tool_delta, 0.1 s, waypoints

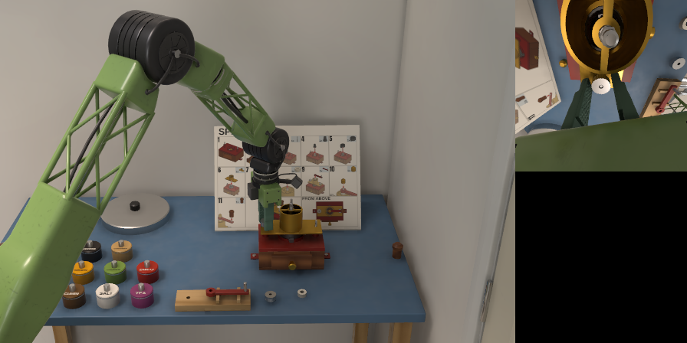R 15 903 1441, 0 100 0, 31 0 -95, 33. Base. Camera 1002, 0 46 89, 100 1 0

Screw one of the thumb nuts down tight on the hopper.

R500500500500500459500 B500500500
